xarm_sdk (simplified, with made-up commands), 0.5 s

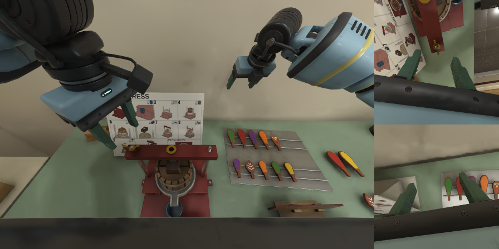R 617 -210 294, 42 3 -91, 7 -100 0, 80. L 341 141 344, 0 0 -100, -90 44 0, 57. Base. Head 0 48. Camera 171 0 555, 67 0 -74, 0 -100 0
right.set_servo_cartesian([616.7, -210.4, 294.3, -179.9, -24.7, 4.0])
right.set_gripper_position(618)
left.set_servo_cartesian([341.3, 140.9, 343.6, -179.8, 0.3, -116.3])
left.set_gripper_position(437)
base.move(0.0, 0.0, 0.0)
head.move(-0.1, 47.9)

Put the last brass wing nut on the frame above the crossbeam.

right.set_servo_cartesian([616.8, -210.4, 291.7, -180.0, -24.4, 4.0])
left.set_servo_cartesian([372.0, 173.3, 367.5, -179.8, 0.4, -93.3])
